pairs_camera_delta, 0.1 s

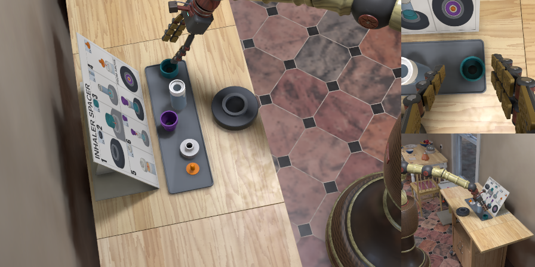R -79 -252 1901, -45 50 74, -20 -87 46, 68. Camera 2612, -3 -45 -89

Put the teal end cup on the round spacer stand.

position x=-14 y=+15 z=+36 rotation rx=+0.1 ry=-0.2 rz=+0.2
